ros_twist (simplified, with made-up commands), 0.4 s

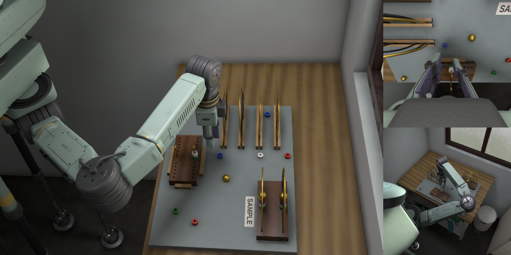R 619 200 112, -1 0 -100, 33 -94 0, 25. Base. Camera 1046 -575 1126, -36 57 -74, 90 43 -10

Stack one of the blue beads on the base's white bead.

twist: {linear: {x: 0.036, y: 0.033, z: -0.095}, angular: {x: 0.00, y: 0.00, z: 0.00}}
gripper: {position: 0.025}
cmd_vel: {linear: {x: 0.000, y: 0.000}, angular: {z: 0.000}}
